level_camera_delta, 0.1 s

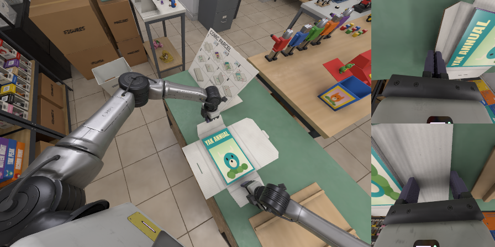R 308 673 -42, 0 100 5, 47 4 -88, 69. L 134 627 327, 8 98 -16, 43 -18 -89, 4. Base. Camera 1528, 0 90 43, 100 0 0

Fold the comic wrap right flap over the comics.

R498495501512501494499 L500503498500500500496 B500500500
